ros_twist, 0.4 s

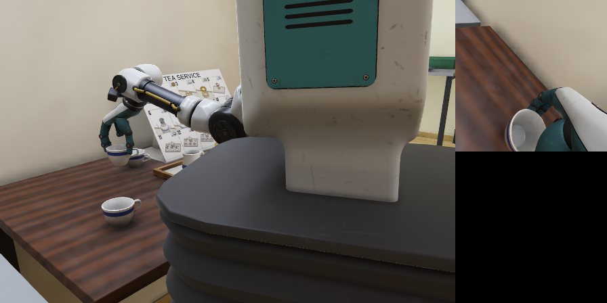R 612 -421 96, 0 0 -100, 99 -12 0, 61, tips 16 9 125, 24 85 125, 6 85 125, -10 42 56, -22 42 51. Base. Camera -41 427 396, 34 -89 -30, -94 -35 -2

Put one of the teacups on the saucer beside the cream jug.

twist: {linear: {x: -0.007, y: 0.004, z: 0.006}, angular: {x: 0.00, y: -0.01, z: 0.00}}
gripper: {position: 0.046}
thumb: {thumb_x: 0.000, thumb_y: 0.000, thumb_z: 0.000}
index: {index_x: 0.000, index_y: 0.000, index_z: 0.000}
middle: {middle_x: 0.000, middle_y: 0.000, middle_z: 0.000}
ring: {ring_x: 0.000, ring_y: 0.000, ring_z: 0.000}
little: {little_x: 0.000, little_y: 0.000, little_z: 0.000}
cmd_vel: {linear: {x: -0.219, y: 0.131}, angular: {z: -0.053}}
